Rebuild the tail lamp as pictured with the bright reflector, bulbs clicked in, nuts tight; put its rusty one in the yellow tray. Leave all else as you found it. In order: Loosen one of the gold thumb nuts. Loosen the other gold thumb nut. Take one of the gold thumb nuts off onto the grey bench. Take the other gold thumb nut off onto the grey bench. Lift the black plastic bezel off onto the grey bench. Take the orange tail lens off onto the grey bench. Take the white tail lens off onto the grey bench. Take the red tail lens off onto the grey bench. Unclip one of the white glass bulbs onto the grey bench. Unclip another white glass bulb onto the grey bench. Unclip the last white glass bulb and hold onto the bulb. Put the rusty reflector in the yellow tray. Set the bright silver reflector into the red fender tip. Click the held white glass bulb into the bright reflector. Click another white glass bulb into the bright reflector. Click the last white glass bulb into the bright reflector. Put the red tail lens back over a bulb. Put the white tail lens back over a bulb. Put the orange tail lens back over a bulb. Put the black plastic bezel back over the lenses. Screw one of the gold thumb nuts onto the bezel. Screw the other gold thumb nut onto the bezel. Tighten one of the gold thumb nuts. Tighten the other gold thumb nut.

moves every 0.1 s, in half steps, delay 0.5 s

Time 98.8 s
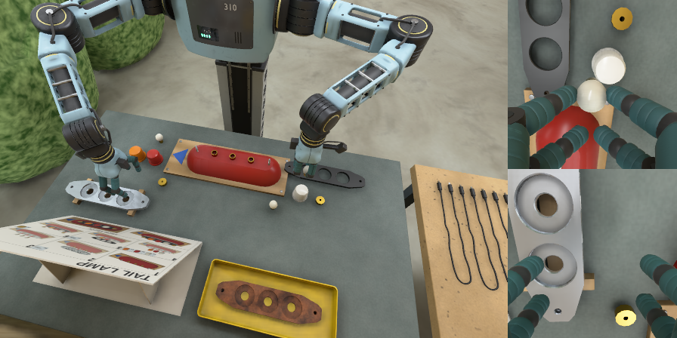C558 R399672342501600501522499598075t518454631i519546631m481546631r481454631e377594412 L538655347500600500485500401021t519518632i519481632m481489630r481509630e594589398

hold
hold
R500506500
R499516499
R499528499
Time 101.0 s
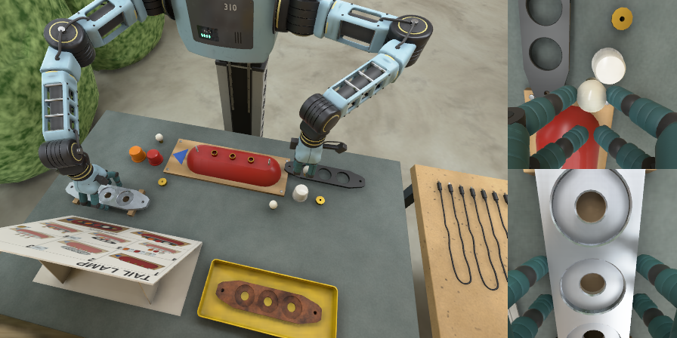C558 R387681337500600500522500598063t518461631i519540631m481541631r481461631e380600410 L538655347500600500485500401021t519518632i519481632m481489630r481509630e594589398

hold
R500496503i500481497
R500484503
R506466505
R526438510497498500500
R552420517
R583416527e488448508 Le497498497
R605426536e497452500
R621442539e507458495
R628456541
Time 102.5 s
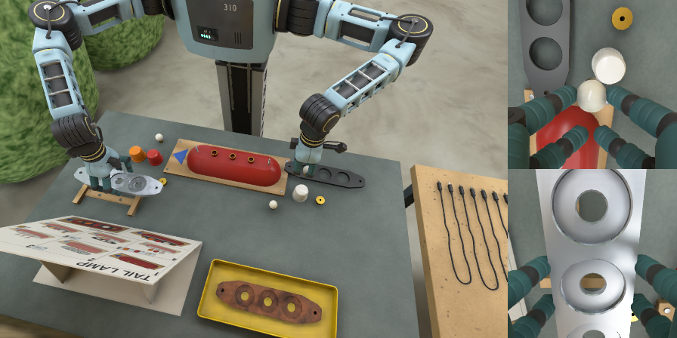C558 R406664343499600499521501598060t518462631i519539631m481539631r481462631e377588412 L538655347500600500485500401021t519518632i519481632m481489630r481509630e594588398

R637488543
R637488543
R635490544
R634490543e583494465
R634492543e588496469
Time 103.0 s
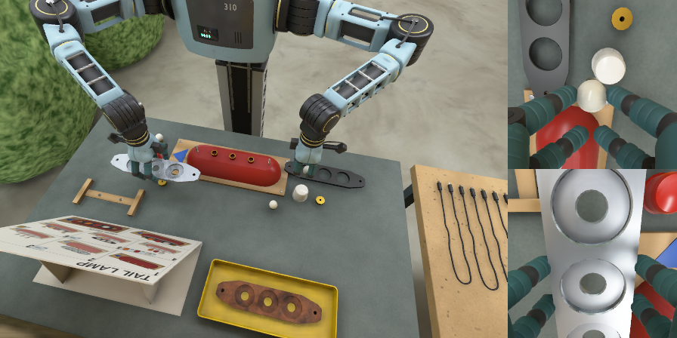C558 R434660352499600499521501598060t518462631i519539631m481539631r481462631e385585406 L538655347500600500485500401021t519518632i519481632m481489630r481509630e594588398

R629492542e592498473
R622494541e594504477
R595502532e577510484
R565508524e555510490
R533508514
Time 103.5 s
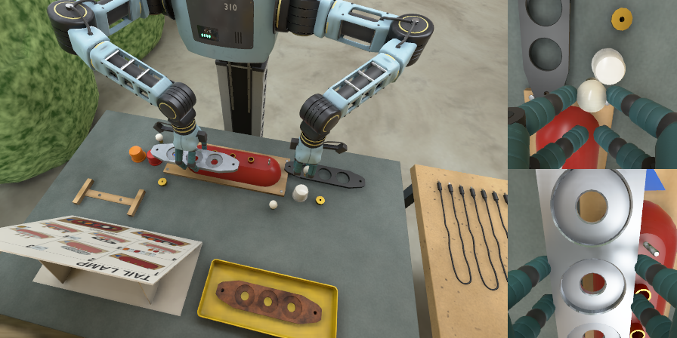C558 R463658360499600500521501598060t518462631i519539631m481539631r481462631e401584398 L538655347500600500485500401021t519518632i519481632m481489630r481509630e594588398

hold
hold
hold
hold
R500498503
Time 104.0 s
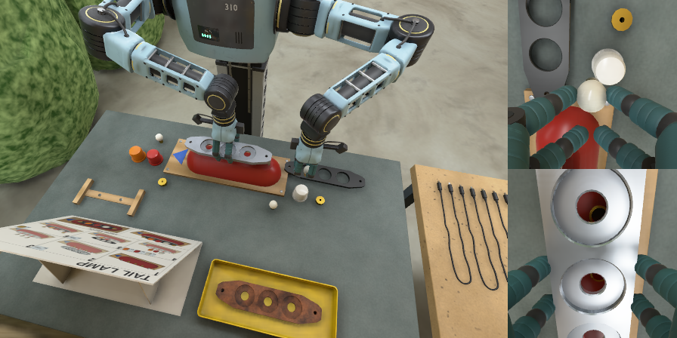C558 R484659367499600500521500598060t518462631i519539631m481539631r481462631e416585395 L538655347500600500485500401021t519518632i519481632m481489630r481509630e594588398

R500502503
R500506503
R499508504
R499510504
R497510503
R497510503500502500500
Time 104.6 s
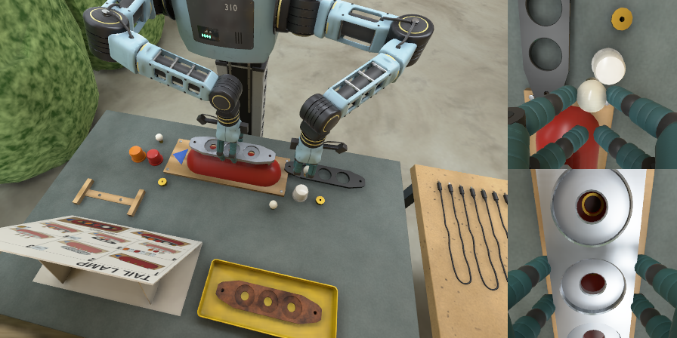C558 R485660367500600500521500598060t518462631i519539631m481539631r481462631e416585395 L538655347500600500485500401021t519518632i519481632m481489630r481509630e594588398

R499510501
R499510501
R499510501
R499510504
R499512504
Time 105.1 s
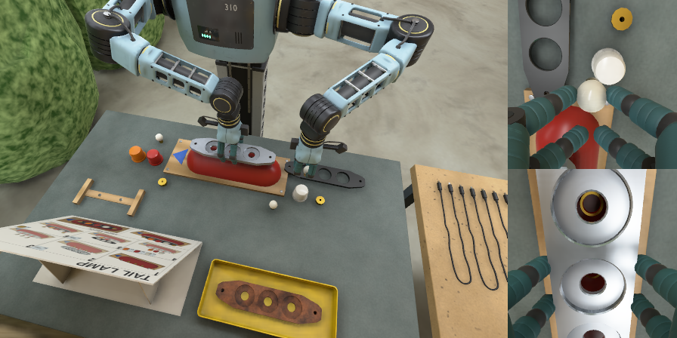C558 R485662367500600500521500598060t518462631i519539631m481539631r481462631e417586395 L538655347500600500485500401021t519518632i519481632m481489630r481509630e594588398

R499512504
R499510501
R499510501
R499510501
R499512501
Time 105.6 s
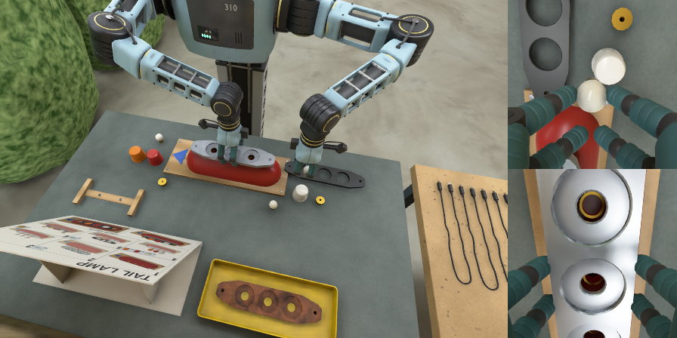C558 R485665367500600500522500598060t518462631i519539631m481539631r481462631e417588395 L538655347500600500485500401021t519518632i519481632m481489630r481509630e594588398

R500510503
R500510503
hold
hold
hold
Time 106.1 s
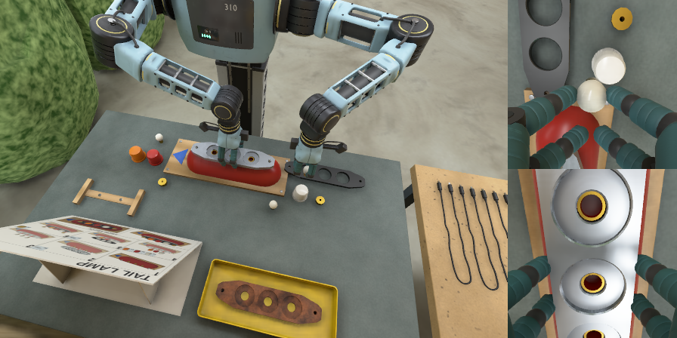C558 R485668367500600500522500598060t518462631i519539631m481539631r481462631e418590395 L538655347500600500485500401021t519518632i519481632m481489630r481509630e594588398

R500502503t500506499i500490499m500490499r500509499
Rt500501500i500501500m500501500r500501500
Rt500498500i500502500m500502500r500498500
R497498503t500496500i500504500m500504500r500496500 L496498504
R496480504t500492500i500507500m500507500r500492500 L481496509
R489458506r500492500 L460494518500502500500
R470440516t500496500i500504500m500503500r500495500 L428490529500504500500
R445432525i500501500 L403488539
